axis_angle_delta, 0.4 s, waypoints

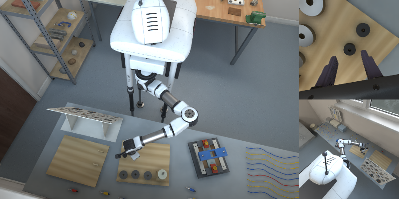R 655 9 80, -1 0 -100, -60 -80 0, 48. Base. Camera 888 141 1284, -48 -8 -87, -22 98 3

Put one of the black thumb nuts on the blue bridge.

position: -0.4 0.1 -5.6; rotation: -0.94 -0.30 -0.14 0.6
base: 0.0 0.0 0.0
